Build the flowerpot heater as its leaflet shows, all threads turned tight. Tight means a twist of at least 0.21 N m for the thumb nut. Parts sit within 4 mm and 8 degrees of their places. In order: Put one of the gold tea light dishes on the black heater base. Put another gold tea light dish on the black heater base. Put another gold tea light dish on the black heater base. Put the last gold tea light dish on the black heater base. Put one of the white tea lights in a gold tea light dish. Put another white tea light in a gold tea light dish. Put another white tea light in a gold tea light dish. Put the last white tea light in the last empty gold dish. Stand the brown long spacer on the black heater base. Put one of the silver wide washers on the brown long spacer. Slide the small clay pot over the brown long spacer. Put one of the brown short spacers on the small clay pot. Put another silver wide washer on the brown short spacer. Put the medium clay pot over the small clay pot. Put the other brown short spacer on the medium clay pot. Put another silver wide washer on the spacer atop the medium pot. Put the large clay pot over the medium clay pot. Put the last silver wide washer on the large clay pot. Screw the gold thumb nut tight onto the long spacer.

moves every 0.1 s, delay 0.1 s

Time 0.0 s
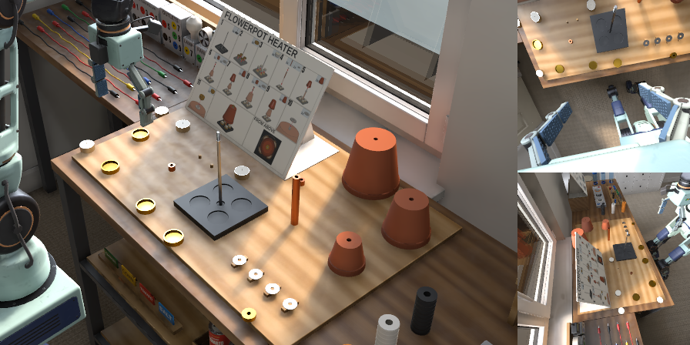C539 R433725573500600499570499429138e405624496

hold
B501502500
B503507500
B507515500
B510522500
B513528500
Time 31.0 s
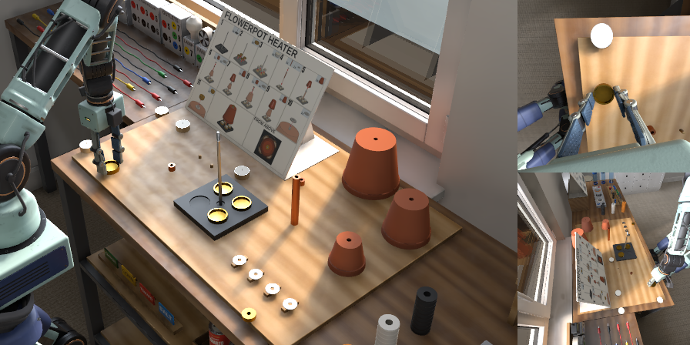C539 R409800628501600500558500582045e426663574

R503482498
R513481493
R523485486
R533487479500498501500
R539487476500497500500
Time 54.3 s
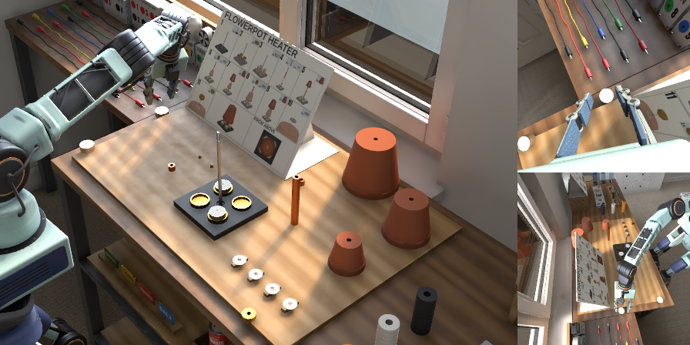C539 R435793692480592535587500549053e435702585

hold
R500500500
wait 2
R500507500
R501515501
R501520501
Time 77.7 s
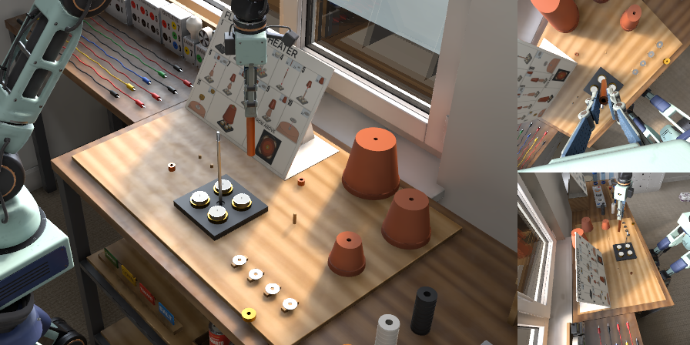C539 R493725586500600500506500400017e426635533

R466466510
R473474508500501500500
R480485506
R489499503
R496509501500500501500
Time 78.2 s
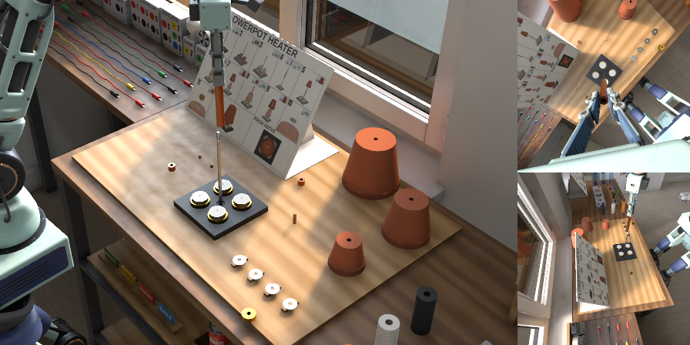C539 R480715590501600500504500400017e416630531

R500508501
R501503500
hold
hold
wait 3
R499501500
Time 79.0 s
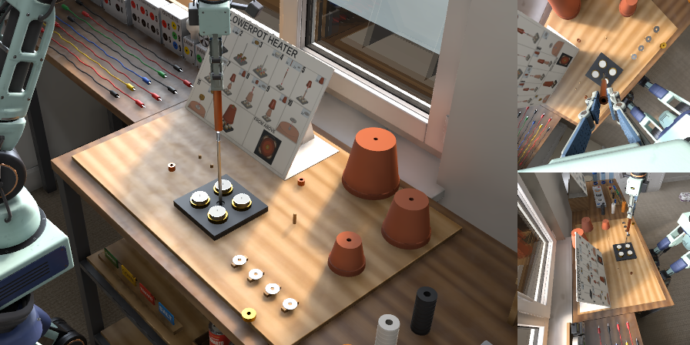C539 R480717590500600500504500400017e416631532

R499503500
R499504500
R499504500
R500504500
R500505500
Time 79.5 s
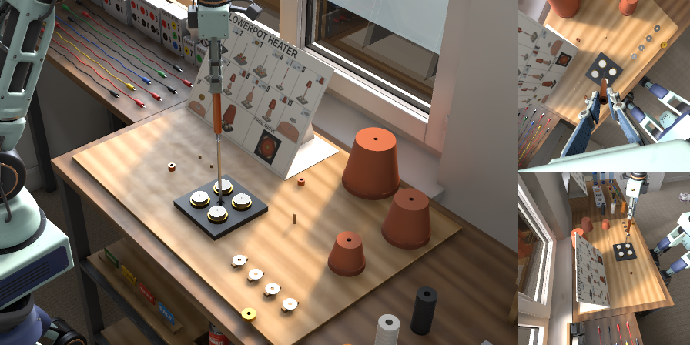C539 R479719590500600500504500400017e417631532

R500504500
hold
hold
R500511500e505502499
R500523500
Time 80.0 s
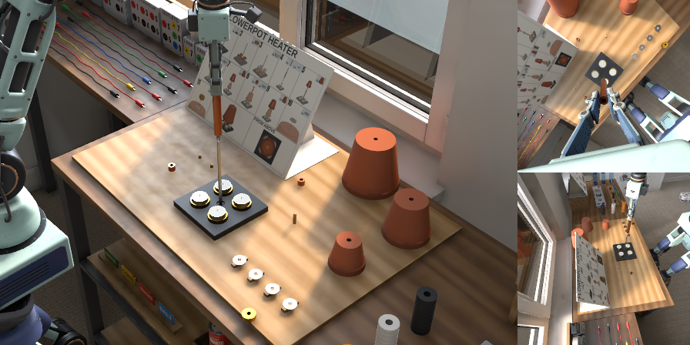C539 R479722590500600500504500400017e417631532

R500533500
R500537500
R500540500
R500541500
R500541500
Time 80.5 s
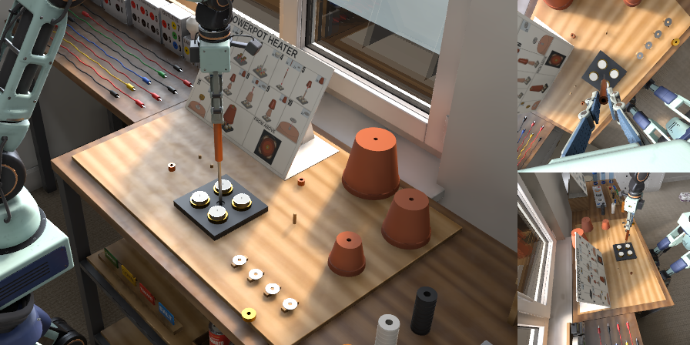C539 R479742590500600500504500400017e423635535

R500540500
R500541500
R500540500
R500537500
R500532500
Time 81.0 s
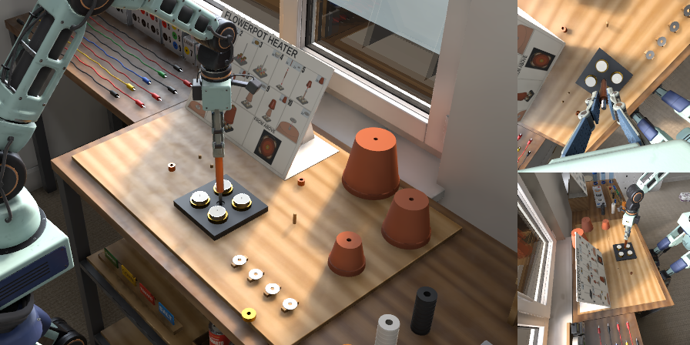C539 R479764590500600500504500400017e431641541

R500523500
R500514500
R500505500
hold
hold
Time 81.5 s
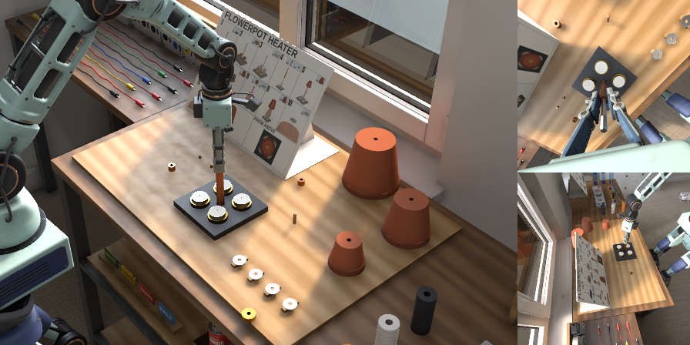C539 R479771590500600500504500400017e433644543

R500500500500500500512
hold
hold
hold
hold
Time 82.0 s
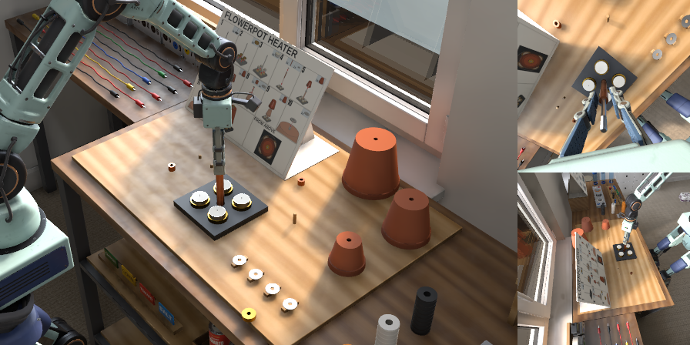C539 R479772590500600500504500400029e433644543

hold
R500489500
R500477500e493491491
R500463500e489487487
R500455500
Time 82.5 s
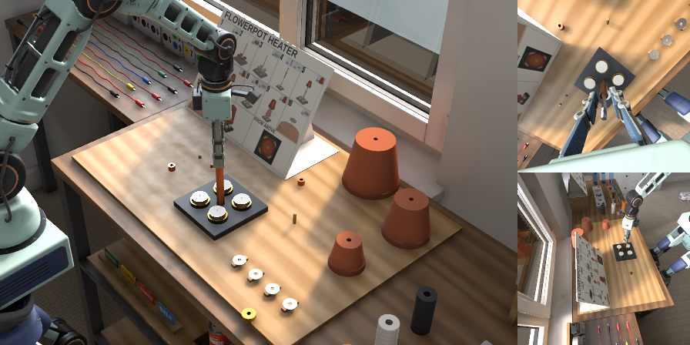C539 R479762590500600500504500400029e430640539

R500451500
R500455499
R501466498
R501478496
R503490489499498501500
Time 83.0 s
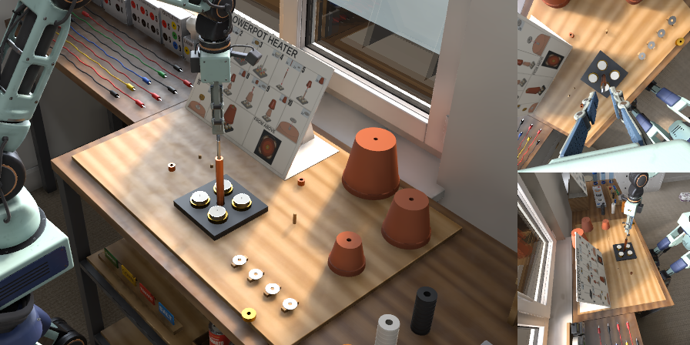C539 R479741589500600500504500400029e422634534

R506498479500496500504
R509504466500493500500
R511507456500490500500
R513514454500488500500
R512522455499487500505
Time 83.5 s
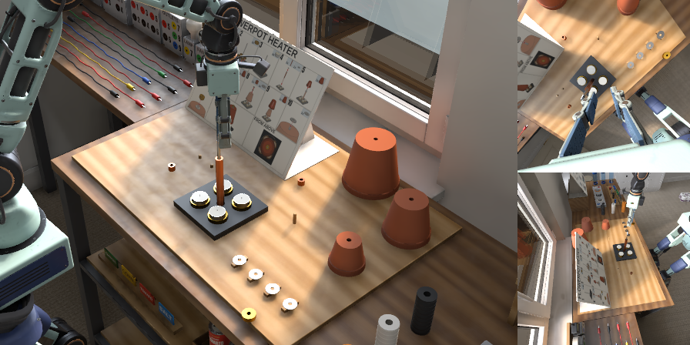C539 R484744571500600500519500402033e422632526

R510531461499488500500
R509538467499488500500
R507543473500487500500
R506546476500487500505
R505547479500488499500
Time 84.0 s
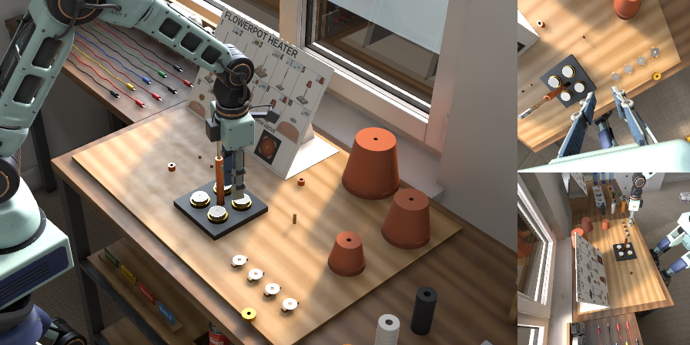C539 R488765553499600500542500409043e432637522

R505546482500488499500e528519495
R505545484499490500500e529521495
R504543486499493500500e526521499
R502535490500496499500
R501522495
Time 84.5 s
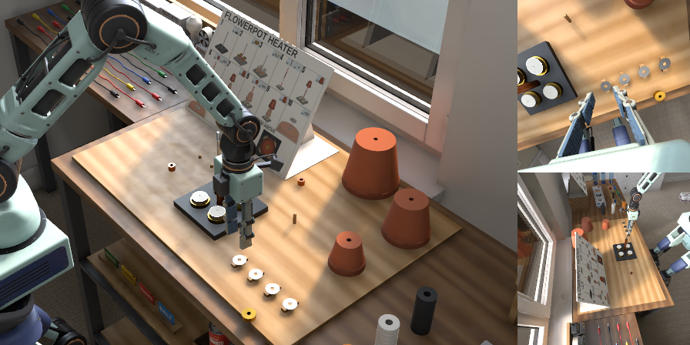C539 R491789545499600499556500417043e446647521

R500510498
R500503500
hold
hold
hold
R500507500
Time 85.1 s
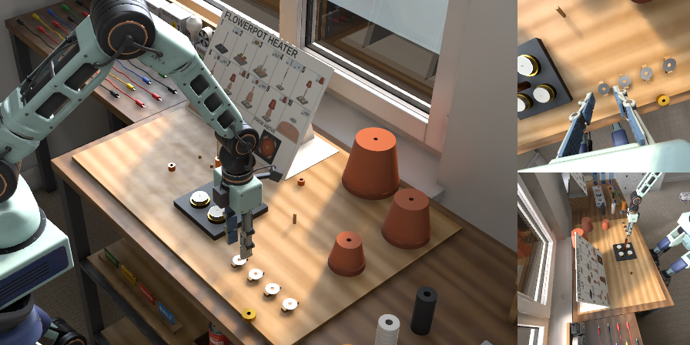C539 R491791545500600500556500417043e447649521

R500514500
R500518500
R500518500
R500514500
R501508500
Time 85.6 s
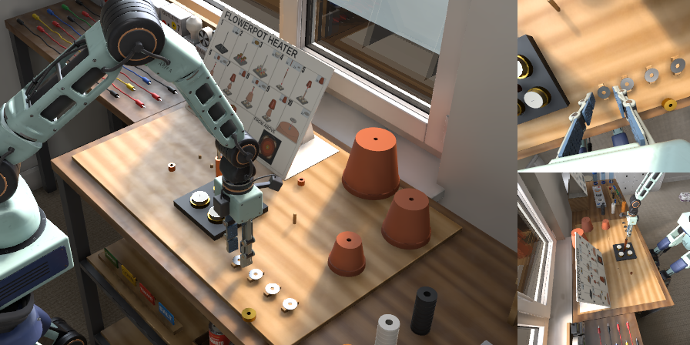C539 R490799545500600499556500417043e452654523

R500503500
hold
hold
R500500500500500500480
hold
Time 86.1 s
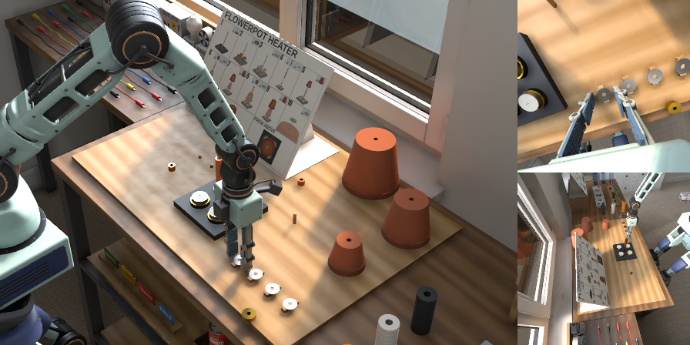C539 R491800545500600500556500417043e452655524

hold
hold
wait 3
R500500500500500500492
hold
hold
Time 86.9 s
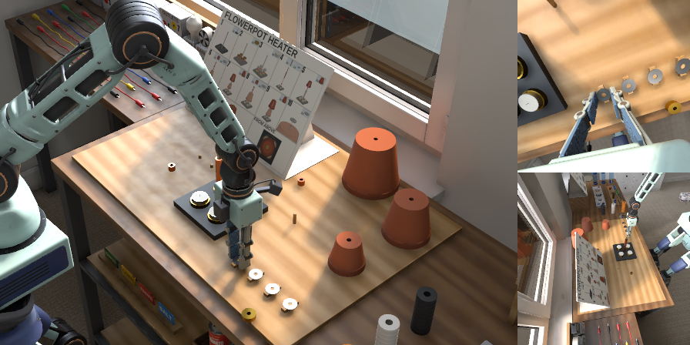C539 R491800545500600500556500417029e452655524

hold
hold
R500489501
R499476503
R497465511
R494459521
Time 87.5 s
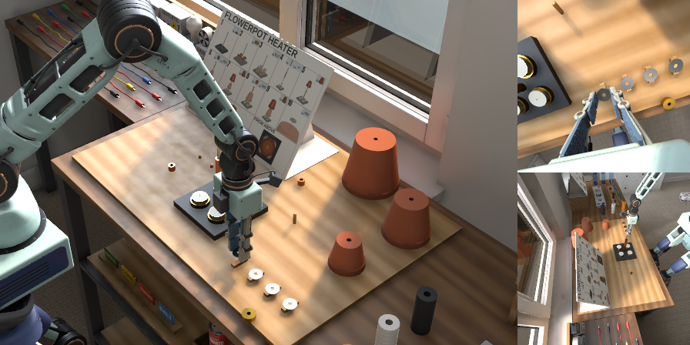C539 R490791547500600500556500417029e447649523

R493455526
R493454527
R493453528500501501500
R493455527
R493455529500501500500
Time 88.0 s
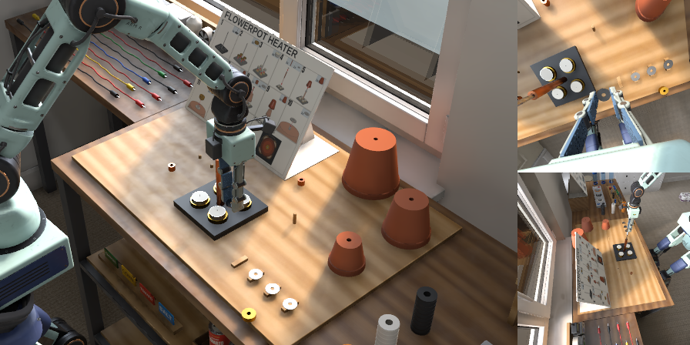C539 R486766561500600499555499417029e433638525

R492456530500501500500
R491458533
R491462535
R491467538500501501500
R490475538
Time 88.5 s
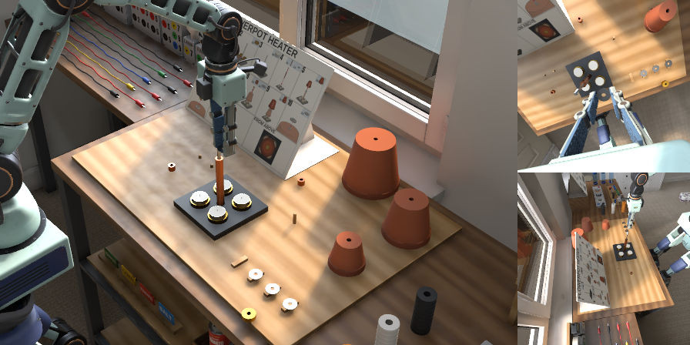C539 R482744580500600499554499416029e424633529

R492487532
R494499522
R498509511
R500513504
R500510501
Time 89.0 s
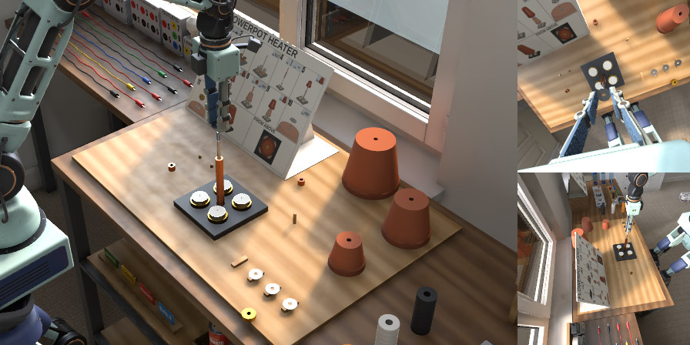C539 R479744590500600499554499416029e425635534

hold
hold
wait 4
R500501500
R500503500
R500505500
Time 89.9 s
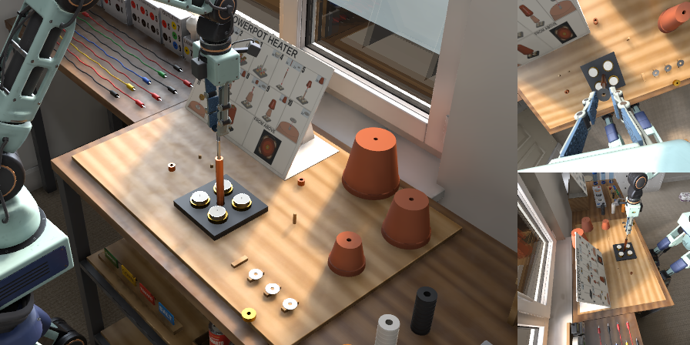C539 R479745590500600499554499416029e426636534

R500505500
R500505500
R500505500
R500504500
R500503500
